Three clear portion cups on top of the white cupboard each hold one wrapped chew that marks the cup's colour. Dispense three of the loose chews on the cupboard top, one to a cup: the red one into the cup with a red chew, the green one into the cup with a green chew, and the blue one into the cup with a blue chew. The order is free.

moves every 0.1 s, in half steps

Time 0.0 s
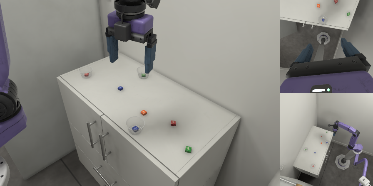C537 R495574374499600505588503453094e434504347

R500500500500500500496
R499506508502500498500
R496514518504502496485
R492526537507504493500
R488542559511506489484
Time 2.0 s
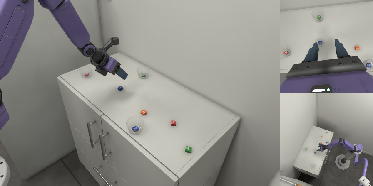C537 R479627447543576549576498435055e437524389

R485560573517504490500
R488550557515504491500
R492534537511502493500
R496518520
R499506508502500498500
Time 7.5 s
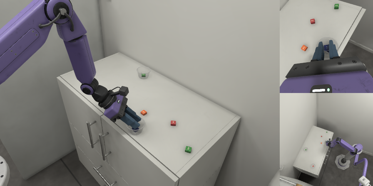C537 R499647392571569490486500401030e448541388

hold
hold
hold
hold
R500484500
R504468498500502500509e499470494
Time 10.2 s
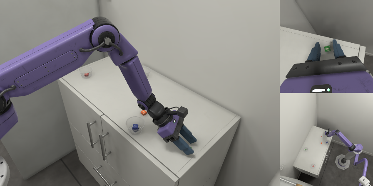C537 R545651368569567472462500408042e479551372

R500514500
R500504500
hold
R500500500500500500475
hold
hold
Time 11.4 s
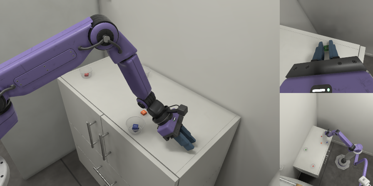C537 R545648370569568474465500406020e478550372

R479460572501472508500
R473468592501468510500
R470476601501466508500
R467482605501466506500
R467486605501464506500
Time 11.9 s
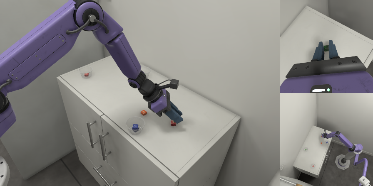C537 R537640396568573496496499400020e469541379

R469488605501464506500
R467492605502464504500
R465492605504464502500
R465494607504464502500
R467496605502464500500
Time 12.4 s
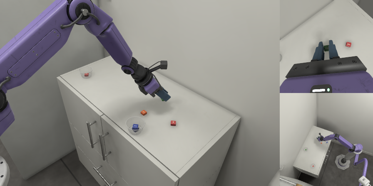C537 R527638425563575521530501405020e462541387

R467496605502464498500
R465496607504464498500
R463496607504464498500
R465498605504466496500
R467496603505466494500
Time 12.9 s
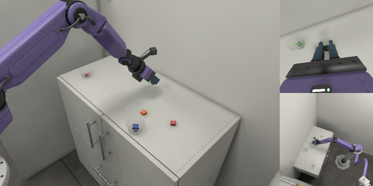C537 R518637454554572543560502420020e457546395

R468498595505468492500
R471498588507472495500e466552519
R473500584507472495500e457572512
R469500585505472492500e463578512
R472500580505474490500e476564516
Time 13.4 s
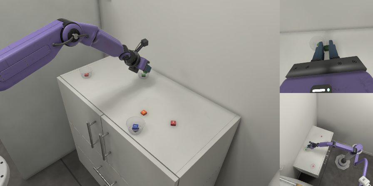C537 R509637478544567560580501440020e448561400

R480500558505482492500e491542513
R488500537504488496500e497526508
R494500518e500514504
hold
hold
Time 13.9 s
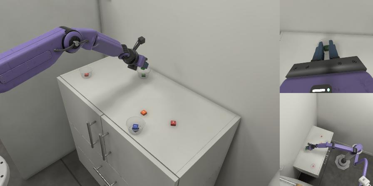C537 R507638485541564565584500446020e447568402

R501504510
R502512518
R502526518
R500540516
R499536510
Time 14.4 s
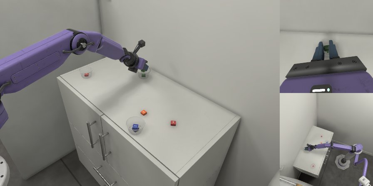C537 R507643489541565564584500446020e451571405

R500524504500500500510
R500512500500500500504
hold
hold
hold
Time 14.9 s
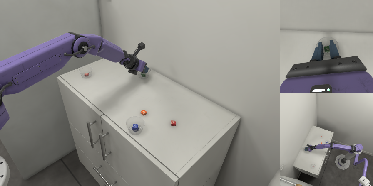C537 R507646489541564564584500446024e451574406

hold
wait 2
R500486500
R502472498500500500505
R505474486500506502500
R509482475500510504500e516448498
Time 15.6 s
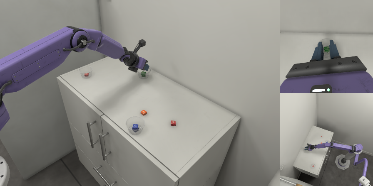C537 R508642488542565564583500445024e451569405

R511486467498512502500e526442497
R514488461496514502506e519450492
R518490446496520504500
R524492422495530506507
R532494403495536508500
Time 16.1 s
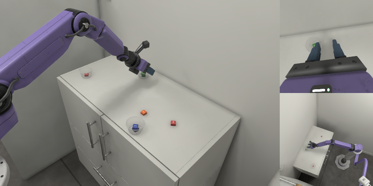C537 R513639471552568551569502428041e455555402

R532496399495536506500
R533498397496538504500
R530500399496538504500
R533502397496538502500
R533502397498538500500
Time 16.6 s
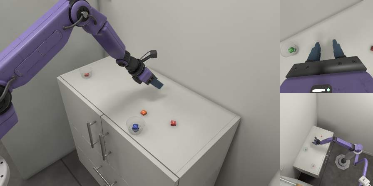C537 R522638443564571528540501408041e458545396

R530500401498538498500
R530502399498538498500
R530502399500538496500
R530502399501536494500
R528502402499536494500
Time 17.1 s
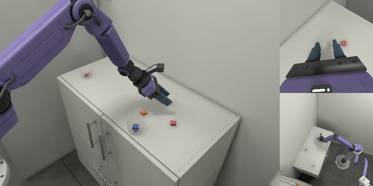C537 R530638415572569504506500400041e462542389

R528502406499534494500
R522502424501528494500
R515502447500518496500
R509502473500510498500
hold
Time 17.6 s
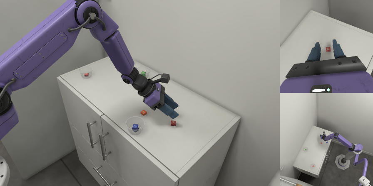C537 R535639400574566490487500401041e467542385

R500500500
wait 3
R502512500
R504528500
R506544501
R508552501
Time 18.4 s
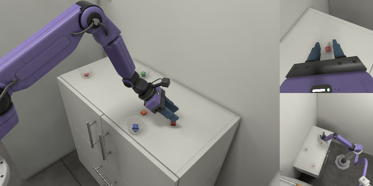C537 R536645400574566490487500401041e469547387

R506544499
R502530498
R500516500
hold
hold
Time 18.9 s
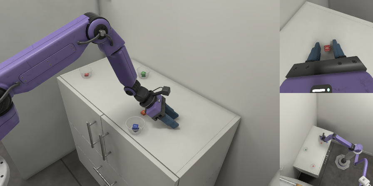C537 R537652400574566490487500401041e471554388

R500500500500500500476
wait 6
R500500500500500500497
hold
hold
R498484502
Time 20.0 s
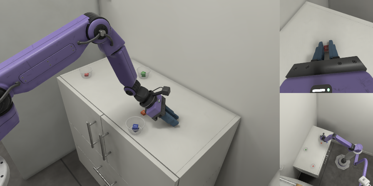C537 R537652400574566490487500401020e471554388

R491470507500496500500
R469462529500488504500
R443462548499480506500
R427468563500476504500
R423476567500476504500
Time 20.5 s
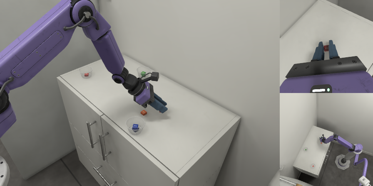C537 R525643410573568500500500400020e462543390

R418482570500476504500
R418486572500476504500
R418490572500476504500
R416492570500476504500
R416494570500474502500
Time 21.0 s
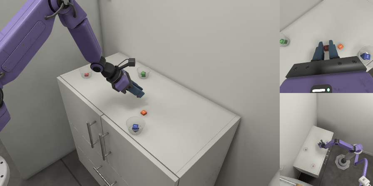C537 R500639431568571518525500403020e446538396

R418494570500474502500
R416494572500476502500
R416494572502476500500
R416496570502474500500
R416498570502474500500
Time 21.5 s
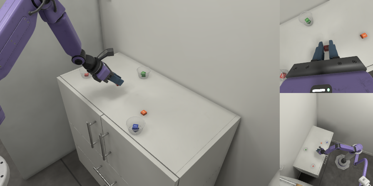C537 R477637451562571534548501412020e432537402

R416498570502474498500
R416498572502476498500
R416500572502476498500
R416500570502474498500
R416500570502474496500
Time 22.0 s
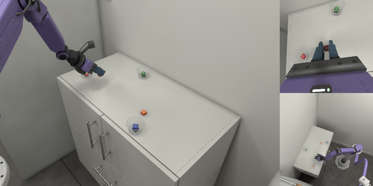C537 R454637470553569549567501426020e418540408

R416500570504476496500
R419500566504478496500
R425500561502478496500
R445502547502482496500
R463500530502490498500
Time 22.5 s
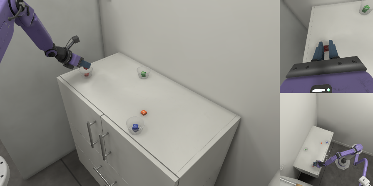C537 R435638486545566560580500440020e407545412

R482500514502496500500
hold
hold
hold
hold
R501506508
